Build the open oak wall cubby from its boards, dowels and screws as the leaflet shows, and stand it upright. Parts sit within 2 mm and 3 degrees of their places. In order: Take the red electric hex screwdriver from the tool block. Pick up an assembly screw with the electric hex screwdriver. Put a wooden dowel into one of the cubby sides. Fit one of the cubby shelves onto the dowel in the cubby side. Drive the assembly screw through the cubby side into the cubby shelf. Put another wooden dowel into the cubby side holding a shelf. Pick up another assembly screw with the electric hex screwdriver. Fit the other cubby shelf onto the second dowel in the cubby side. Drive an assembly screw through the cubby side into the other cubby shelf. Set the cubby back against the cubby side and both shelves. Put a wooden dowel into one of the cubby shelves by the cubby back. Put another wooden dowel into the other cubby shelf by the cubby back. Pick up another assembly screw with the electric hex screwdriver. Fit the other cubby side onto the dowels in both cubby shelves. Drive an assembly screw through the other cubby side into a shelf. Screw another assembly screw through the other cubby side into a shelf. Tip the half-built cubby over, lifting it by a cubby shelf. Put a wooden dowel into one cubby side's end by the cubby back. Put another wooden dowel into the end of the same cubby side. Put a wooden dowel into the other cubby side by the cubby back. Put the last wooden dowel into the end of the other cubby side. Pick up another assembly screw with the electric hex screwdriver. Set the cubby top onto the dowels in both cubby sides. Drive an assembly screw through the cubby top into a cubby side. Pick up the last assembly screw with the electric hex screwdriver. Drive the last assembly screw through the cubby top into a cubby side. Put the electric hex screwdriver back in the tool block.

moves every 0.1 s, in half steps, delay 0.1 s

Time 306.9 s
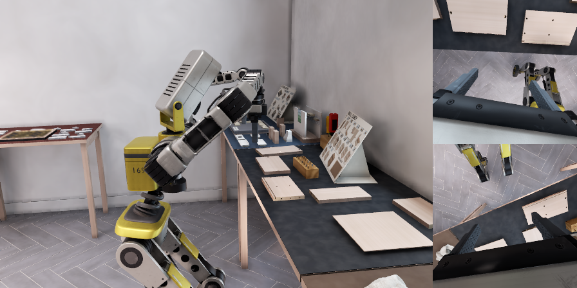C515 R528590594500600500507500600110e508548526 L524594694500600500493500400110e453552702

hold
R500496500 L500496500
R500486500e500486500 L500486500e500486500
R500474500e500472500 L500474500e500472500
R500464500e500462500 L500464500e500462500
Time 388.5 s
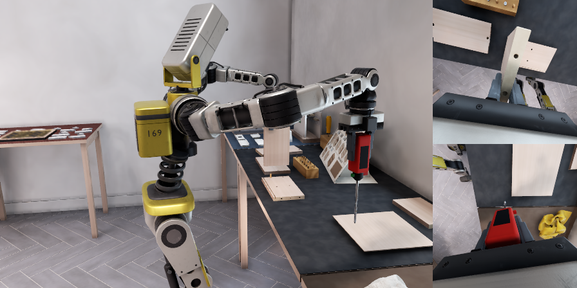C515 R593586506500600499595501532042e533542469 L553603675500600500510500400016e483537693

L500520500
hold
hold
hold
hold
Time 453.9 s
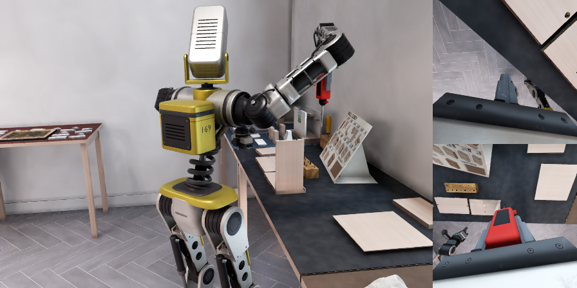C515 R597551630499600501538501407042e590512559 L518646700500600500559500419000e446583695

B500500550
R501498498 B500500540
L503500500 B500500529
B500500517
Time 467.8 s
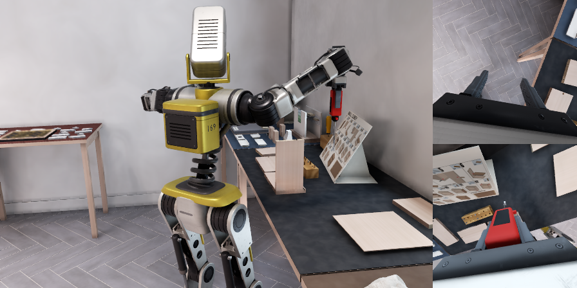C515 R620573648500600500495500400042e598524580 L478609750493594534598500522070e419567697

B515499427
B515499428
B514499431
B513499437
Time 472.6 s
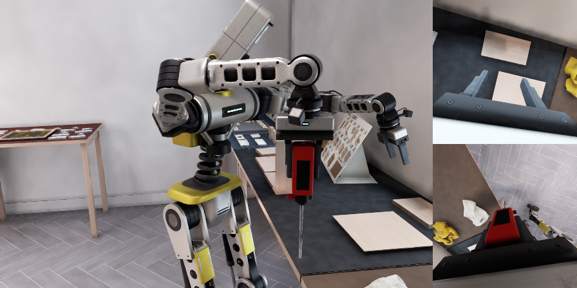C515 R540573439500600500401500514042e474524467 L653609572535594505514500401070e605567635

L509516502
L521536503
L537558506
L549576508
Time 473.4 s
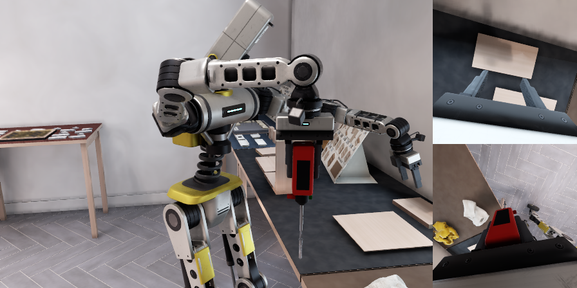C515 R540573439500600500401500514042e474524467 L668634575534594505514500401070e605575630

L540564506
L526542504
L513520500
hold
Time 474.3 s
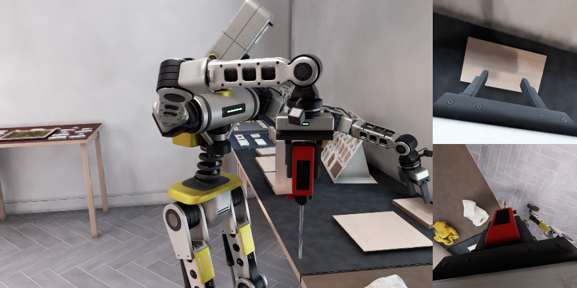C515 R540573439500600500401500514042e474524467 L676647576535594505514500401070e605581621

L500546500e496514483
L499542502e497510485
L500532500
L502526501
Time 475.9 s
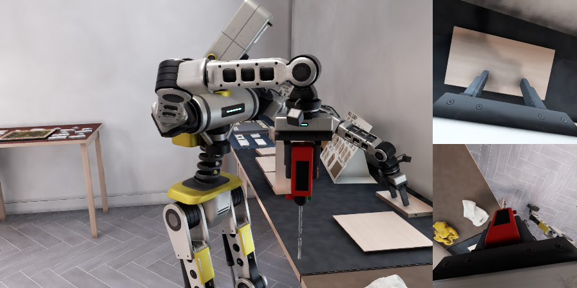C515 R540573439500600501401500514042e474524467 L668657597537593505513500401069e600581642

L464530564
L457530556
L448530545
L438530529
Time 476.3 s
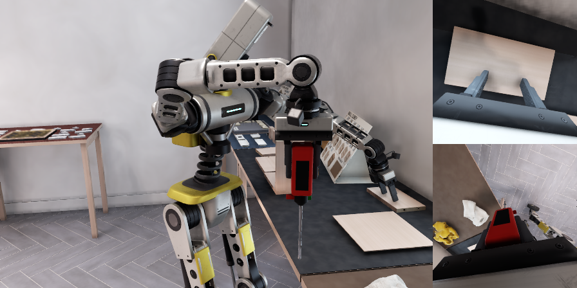C515 R540573439500600501401500514042e474524467 L662657607537593505513500401069e596576652

L432530515
L429530505
L429530497
L429530494
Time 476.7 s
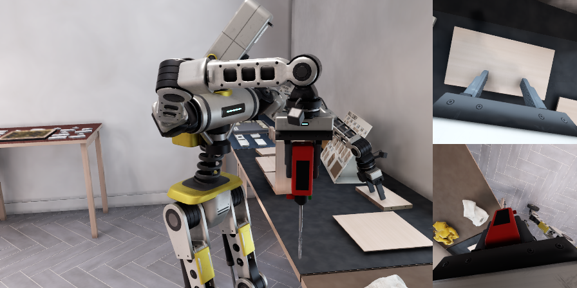C515 R540573439500600500401500514042e474524467 L651657611538592505514500401070e593572659

L427530493
L427530493
L427530493
L427530493
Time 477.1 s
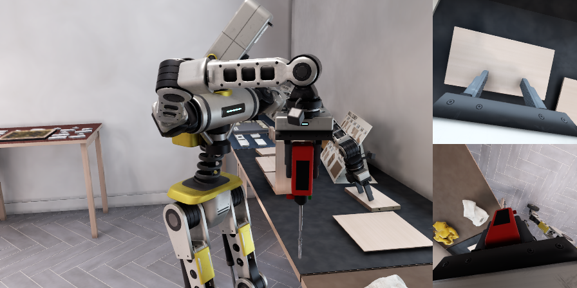C515 R540573439500600500401500514042e474524467 L639657609538592505514500401070e591570662

L429530494
L437526496
L449522498
L466520500
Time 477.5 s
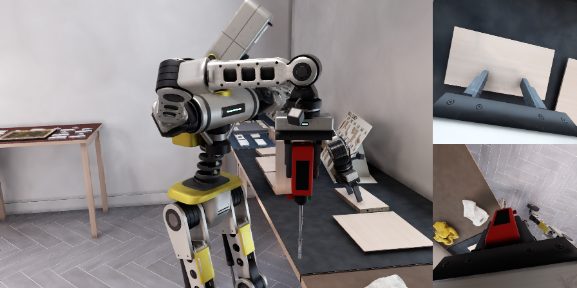C515 R540573439500600500401500514042e474524467 L628657607538592505514500401070e590568663

hold
hold
L492492501500500503500
L498460499500500500500
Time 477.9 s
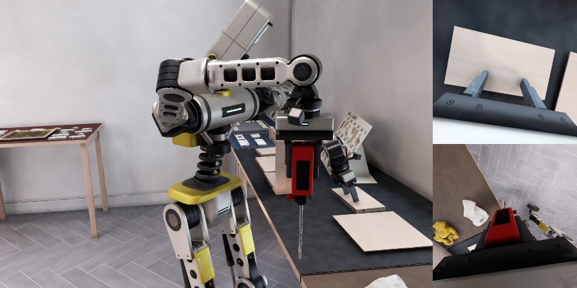C515 R540573439500600500401500514042e474524467 L626657607538592505514500401070e590568663

L511422491
L504406483
L503398479
L502396476
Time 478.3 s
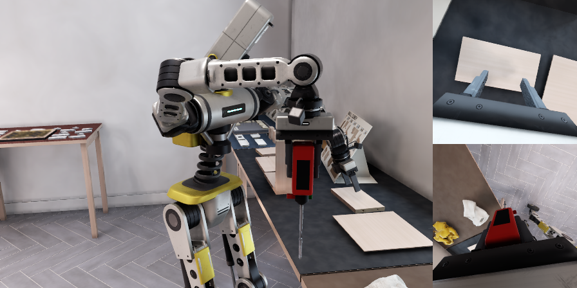C515 R540573439500600500401500514042e474524467 L626643605538592505514500401070e588563666

L501396474
L504396474
L504400474
L502408476
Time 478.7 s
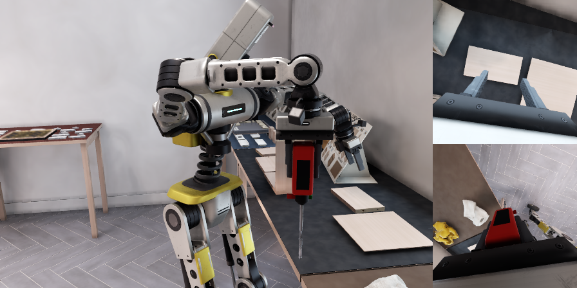C515 R540573439500600500401500514042e474524467 L626620599538592505514500401070e588560666

L502428483
L502450489
L501476493
L501494498
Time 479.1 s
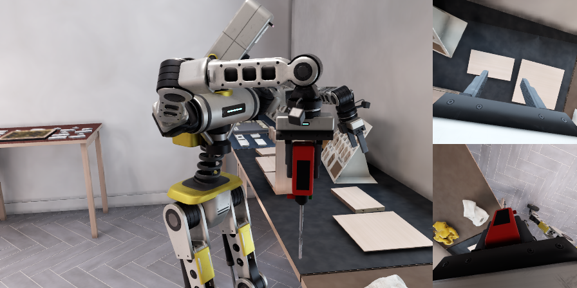C515 R540573439500600500401500514042e474524467 L626603595537593505514500401070e591561663

hold
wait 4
L500502500
hold
hold
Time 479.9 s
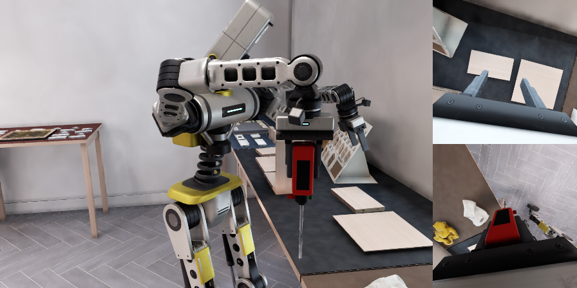C515 R540573439500600500401500514042e474524467 L627602595538593505514500401070e592561662

hold
B498500502
B493500509
L499500502 B486500520
B479499530
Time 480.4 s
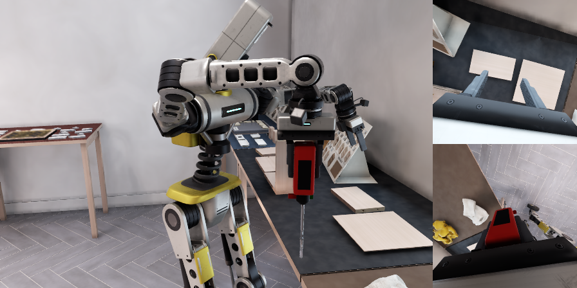C515 R542574441500600501401500512042e475524468 L625603599537593506516500401070e590561664

L498500506 B471499540
R500496503 B465499548
B460498556
R500496503 B455497563
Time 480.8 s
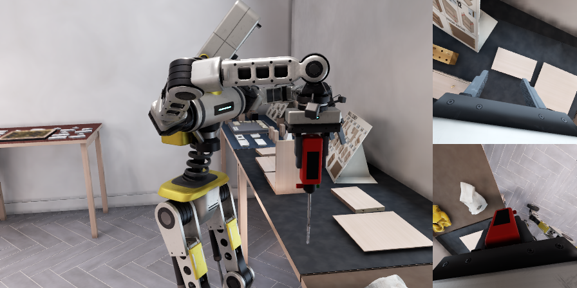C515 R549573458500600500400500499042e479524475 L611603625536593511529500404070e570561684

R500498500 L499498502 B451497568
R499498502 B448497572
L499500502500498500500 B446496576
B444496578
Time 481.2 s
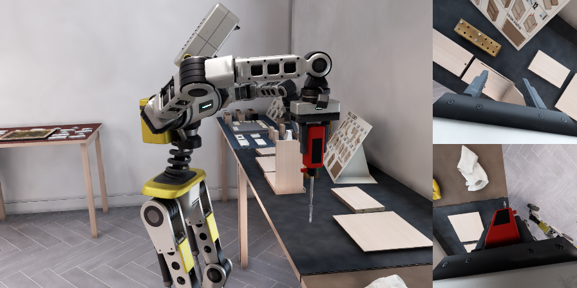C515 R557573487499600500403499477042e484524488 L580603664533593518549500413070e529561711

B444496578
B445496577
B447496575
B449496571
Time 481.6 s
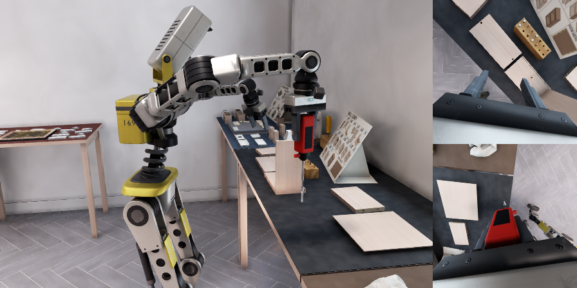C515 R557573521499600500411499455042e486524504 L537603698528593526569500427070e477561731

B453497565
L498498499501500498500 B458498559
L501500498 B463498552
R501498498 B468498544
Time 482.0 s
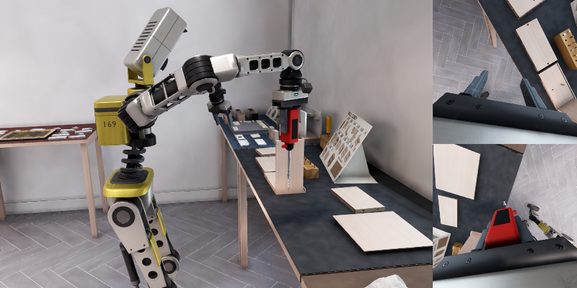C515 R551573547500600500421500438042e485524518 L497602717523592531582499442070e429561738

B475499535
B482500526
R501500498 L503500500 B489500515
L504500498 B497500505
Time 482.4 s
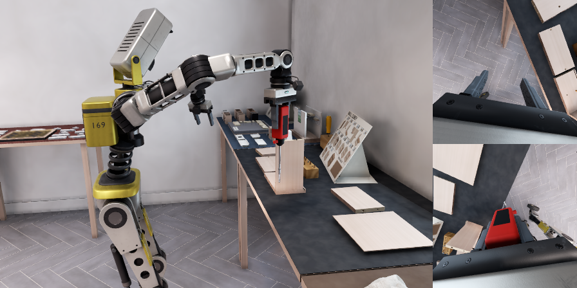C515 R546573560500600500428500431042e483524525 L476603724520592533587499451070e402561738

B507500495
B517500485
R503500500 B528500476
R503500497 L503502500499502502500 B538499468
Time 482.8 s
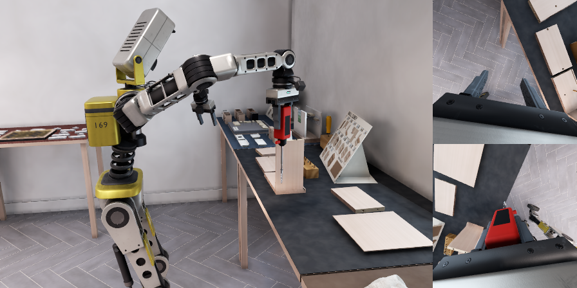C515 R549573556500600500426500432042e484524524 L483602722521592533586499448070e407561738

B546498461
L504500498 B553498455
B559498450
R500498500 B563497447
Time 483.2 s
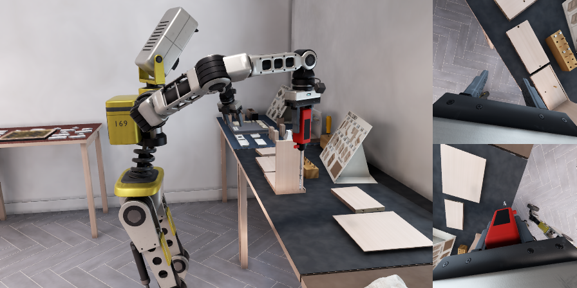C515 R563573540500600500418500442042e494524517 L519602713524593529578500437070e442561739

B565496445
B564496445
B562497447
B558498451
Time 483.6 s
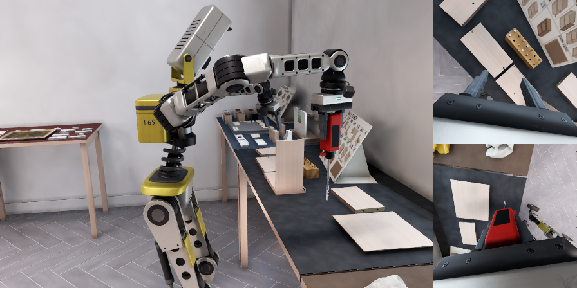C515 R578573516499600500410500457042e506524505 L565603694529593525566500425070e492562733

B552498456
B544498462
B535498469
B526499478
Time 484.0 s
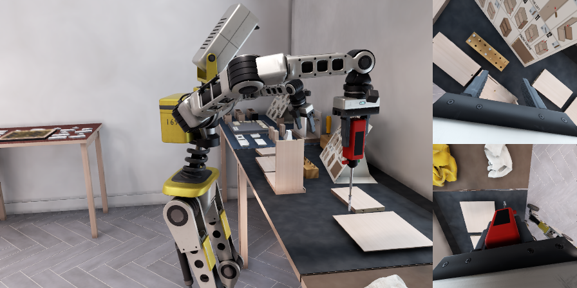C515 R587573496499600500405500469042e514524494 L597603675531593521556500417070e532562721

R497496503 L497500503 B515500487
R499496504 L496500505 B505500494
B499500493
B497500485
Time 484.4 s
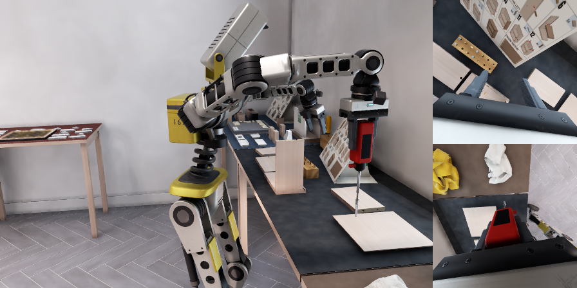C515 R588573491499600500404499473042e517524490 L604603669532593520553500415070e545561716

B496500475
L503500497 B495501465
R498498499 B494501456
R497496500 B493500448
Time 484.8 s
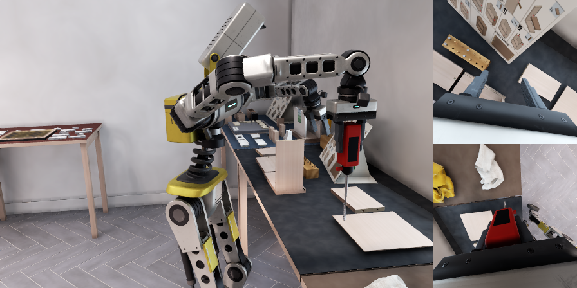C515 R576573483500600500402500481042e507524489 L608603659534593517545500411070e551561712

B492500441
R497498497 B491501435
L498500499 B490501430
B489501426
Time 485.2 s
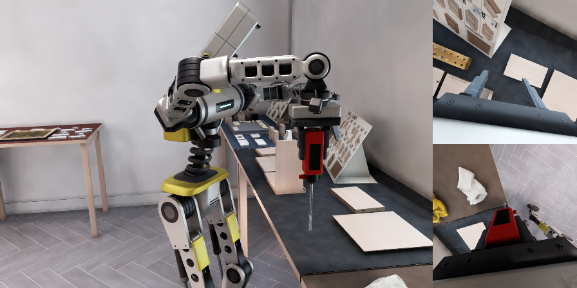C515 R549573469500600500400500500042e483524488 L613603635537593510527500404070e567561700

B489501423
B489501422
B489500422
B489500422
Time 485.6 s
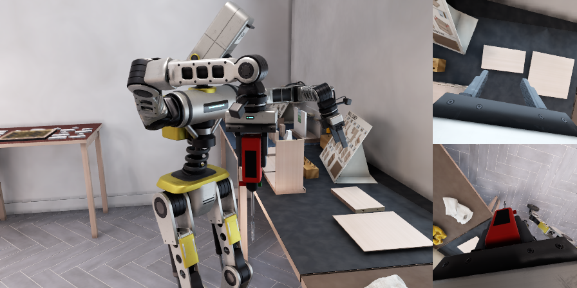C515 R511573459500600500403500524042e452524493 L613603605538593501504500400070e584562679

B489501424
B489501428
L502500501 B490501433
B491501439
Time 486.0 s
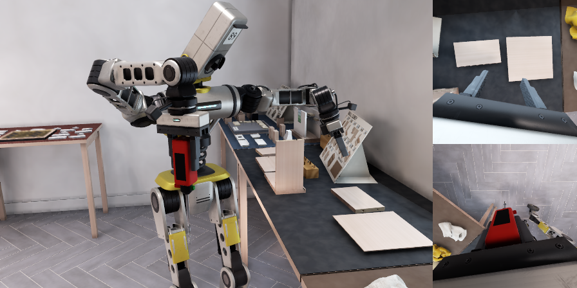C515 R473573458500600500411500545042e423524505 L606603577537593493481500402070e595562655

B492500445
L502500501 B494500453
B495500461
R503498500 L502500501 B496500470
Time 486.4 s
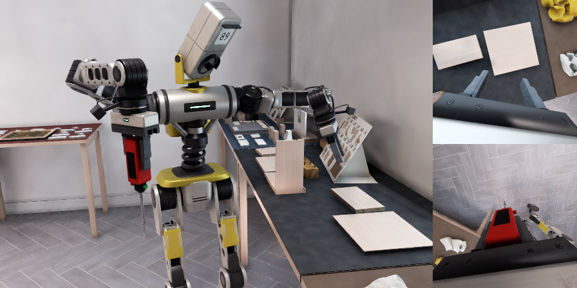C515 R447573463500600500419500559042e404524518 L598602559536592487465500406070e599562636

B497500480
R503498500 L500500503 B498500490
hold
L502502501
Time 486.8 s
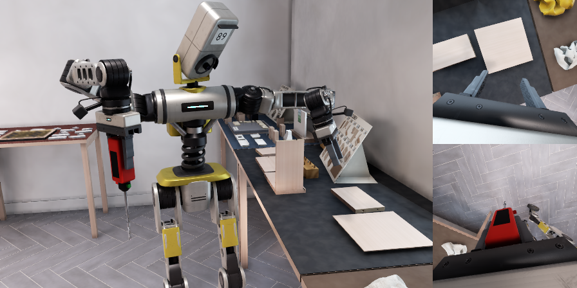C515 R439573465500600501423500563042e398524524 L594602554535592485460500408070e600561629

hold
hold
hold
L509510511506506502500
L520522523512512505500
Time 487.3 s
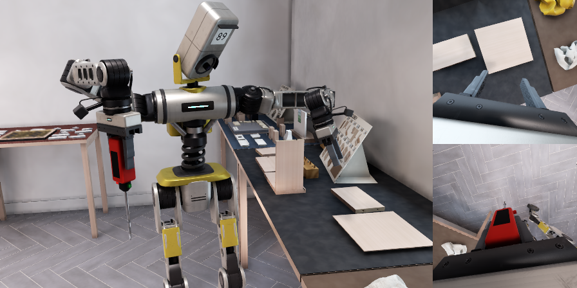C515 R439573465500600501423500563042e398524524 L594603554535593485460500408070e600561630

L532536536519520506500
L543550548526528509500
L550558556529534512500
L553558558529536515500
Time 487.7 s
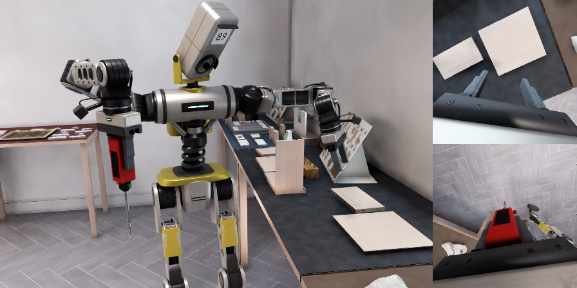C515 R439573465500600501423500563042e398524524 L601611561528596494447510416070e599558636

L553558561528536516500
L553560561528538519500
L554560560527538521500
L554560560524538521500
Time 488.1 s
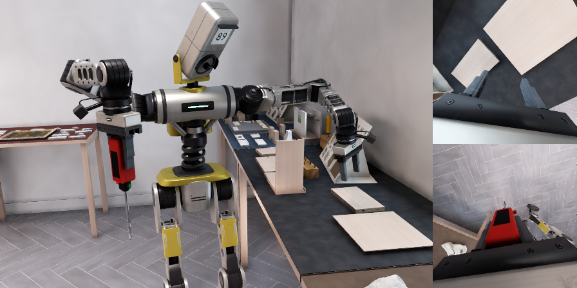C515 R439573465500600501423500563042e398524524 L613624575516598509424518437070e597554640

L553560561523538522500
L553558558522538524500
L551554554522536524500
L545550552517532523500
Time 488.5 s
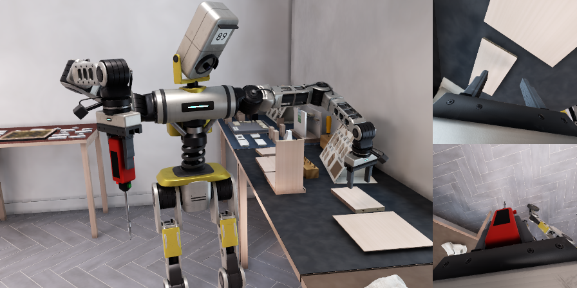C515 R439573465500600500423500563042e398524524 L625637588503597524407512465070e598558637

L536538541513524519500
L525524527508516512500
L511512512505508507500
hold
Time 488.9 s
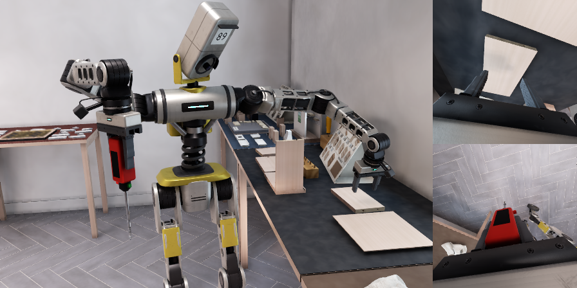C515 R439573465500600500423500563042e398524524 L633646597494594534401500483070e599564632

L500500500
hold
L502502501
L502512501500502497500
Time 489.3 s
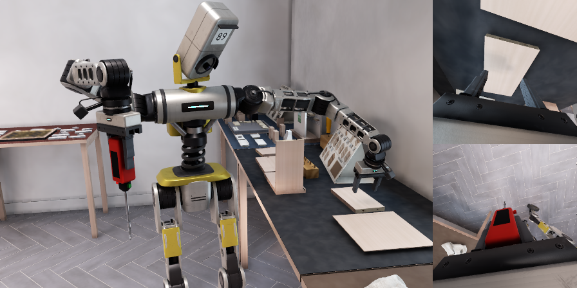C515 R439573465500600501423500563042e398524524 L633646597494594535401499484070e599565632

L500526500
L497538500
L500546500
L502542501
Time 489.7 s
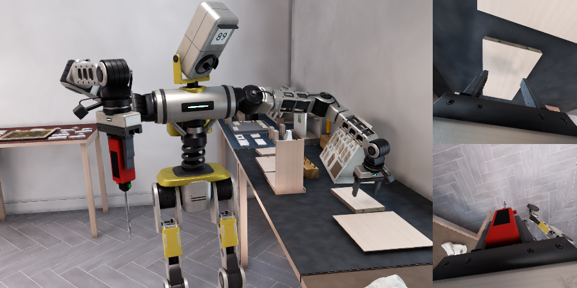C515 R439573465500600501423500563042e398524524 L633652597495594535401500485070e599567631

L500534500
L500526500
L496526499
L481528497
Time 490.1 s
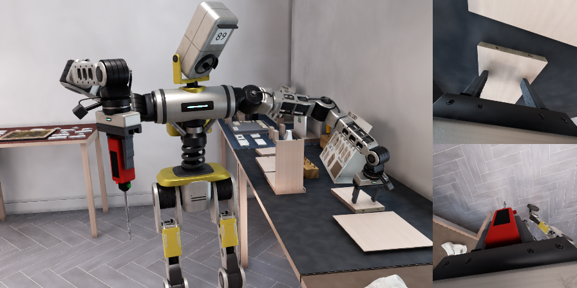C515 R439573465500600500423500563042e398524524 L634657597495594535401500485070e599571628

L464530493
L441530489
L431530488
L428530488
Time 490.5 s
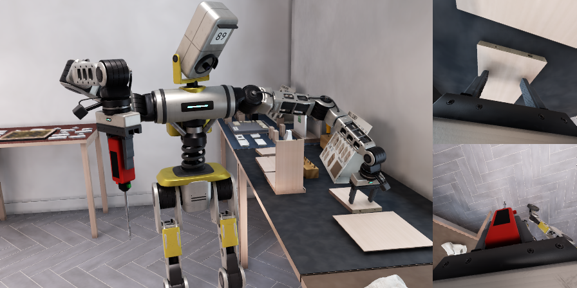C515 R439573466500600500423500563042e398524524 L629657596495594534401500485069e599569630

L431530491
L428530491
L427530493
L428530491
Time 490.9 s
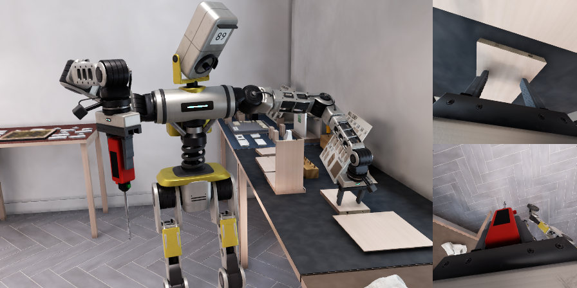C515 R439573466500600500423500563042e398524524 L616658594495594534401500485069e599567632

L428530491
L427530493
L429530494
L430532495
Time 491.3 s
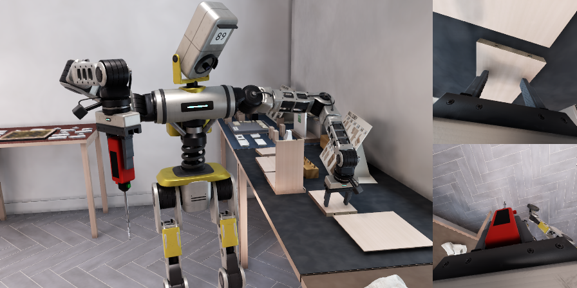C515 R439573466500600500423500563042e398524524 L603658591495594534401501485069e599567632

L429532494
L429532494
L430532495
L430532495e499526480
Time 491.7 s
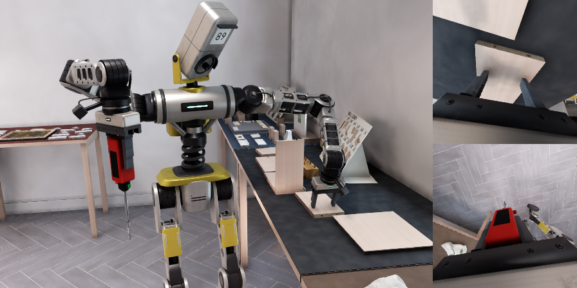C515 R439573466500600500423500563042e398524524 L590658589495594534401500485069e599569631

L432532497
L430532495
L429532497
L430532498
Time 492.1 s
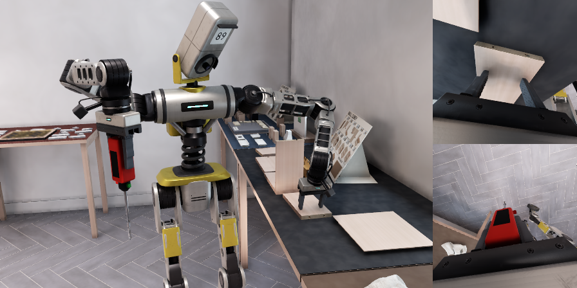C515 R439573466500600500423500563042e398524524 L578658586495594534401501485069e599572628

L433532498
L436532498
L446532498
L466532503
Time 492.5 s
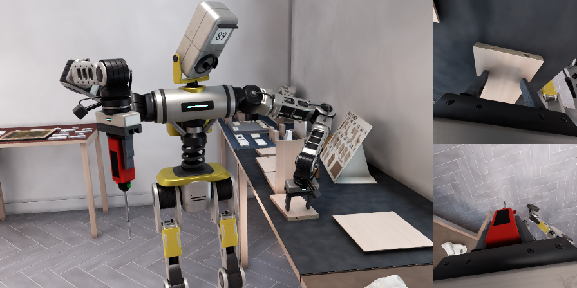C515 R439573466500600500423500563042e398524524 L566658584495594534401500485069e598577624

hold
L495532509
hold
L495532509
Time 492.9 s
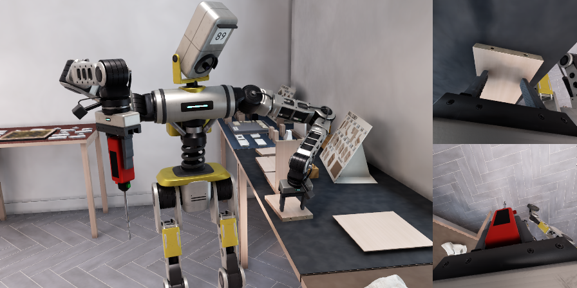C515 R439573466500600500423500563042e398524524 L562658583495594534401500485069e597579623

L482532506
L466532503
L446534498
L440534496501502498500
